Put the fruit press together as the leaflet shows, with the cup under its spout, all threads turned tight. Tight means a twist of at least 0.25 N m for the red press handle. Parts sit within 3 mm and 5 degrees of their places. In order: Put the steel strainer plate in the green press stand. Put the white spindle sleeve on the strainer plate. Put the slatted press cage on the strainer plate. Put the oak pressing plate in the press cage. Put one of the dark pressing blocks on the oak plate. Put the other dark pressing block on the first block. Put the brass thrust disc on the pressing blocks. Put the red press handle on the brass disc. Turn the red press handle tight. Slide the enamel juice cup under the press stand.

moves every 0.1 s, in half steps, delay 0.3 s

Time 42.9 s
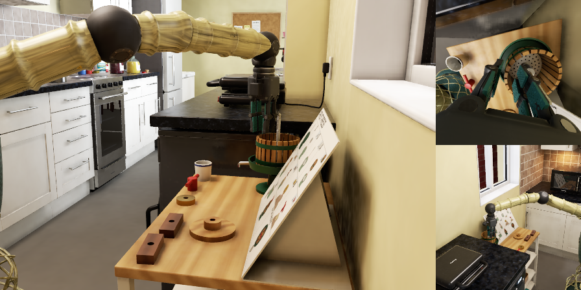C513 R537547548501600500577500436030e448487466

R464478418
R463512408e492460376
R461538412e495478377
R464552415
R463558417
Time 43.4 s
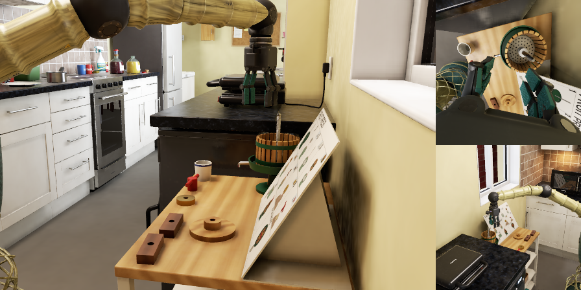C513 R532529536501600500577499436064e445475454

R464562420
R465564421e489506410
R465562421e490512412
R467562422e487512418
R466562423e485510421
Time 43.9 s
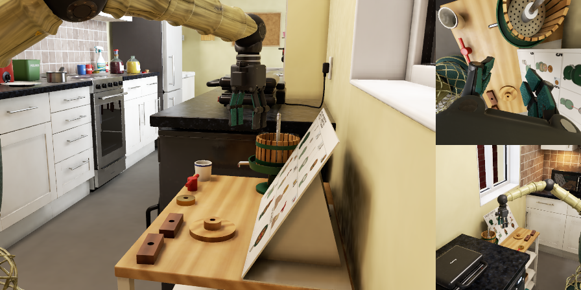C513 R522542514501600500577499436064e442470425

R465562422e482512422
R465560421e482514424
R467560422
R465562422
R465560425e478520431
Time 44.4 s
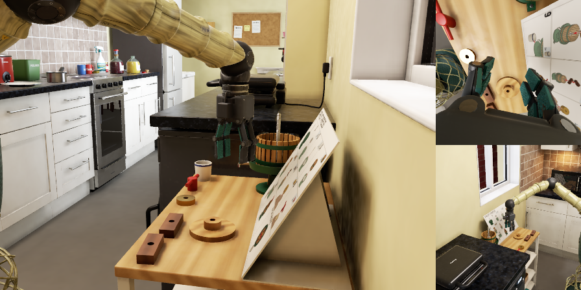C513 R513559492501600500577500436064e439473402

R467558426
R474550436
R480536455
R485520475
hold
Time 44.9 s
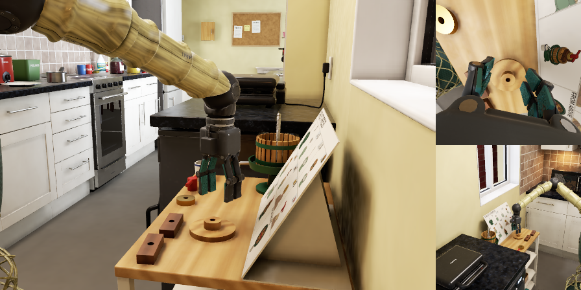C513 R504576471500600500577500436064e433478383

R499500497
hold
hold
hold
R501514503e505512498
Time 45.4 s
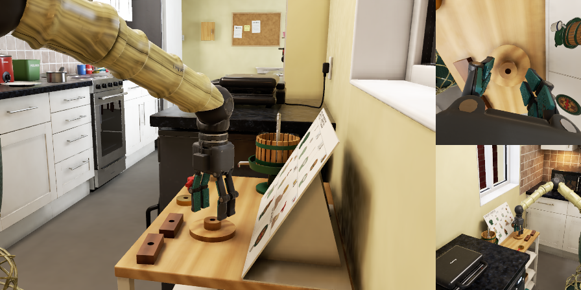C513 R501581465500600500577500436064e431479378

R502528501
R500534500
R497528501
R499516502
hold
